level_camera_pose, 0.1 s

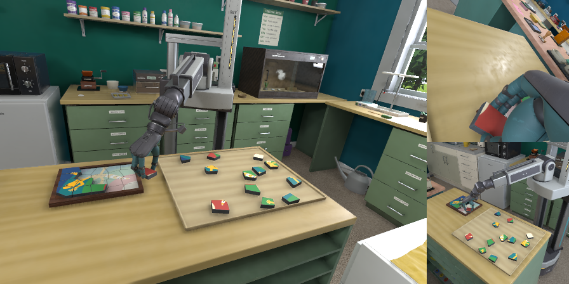R -191 421 705, 0 100 1, -53 1 -85, 35, tips 15 19 122, 24 69 123, 7 69 123, -8 29 64, -17 31 57. Base. Camera 490, 4 38 92, 100 -9 0
R452605426500600501447501415035t500500500i500500500m500500500r500500500l500500500 B500500500

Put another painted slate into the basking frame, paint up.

R448605425500600501463501407020t501512497i500494499m500494498r500500499l500500501
